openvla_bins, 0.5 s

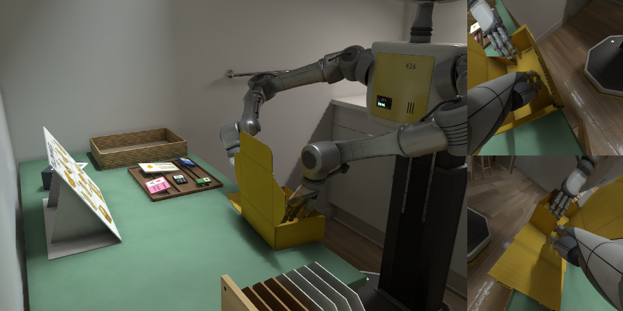R 49 148 1370, 0 95 32, 37 30 -88, 39, tips 30 105 101, 28 155 104, 5 165 110, -19 155 106. L 222 214 1101, 19 98 -2, 48 -11 -87, 40, tips 30 -104 101, 29 -155 105, 5 -166 110, -19 -156 105. Base. Camera 1396, 0 -95 -33

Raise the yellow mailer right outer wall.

147 100 197 120 165 139 96 128 128 128 128 128 128 128 128 128 128 130 127 128 128 128 128 128 128 62 128 128 128 128 128 128 128 128 128 128 128 128 128 128 128
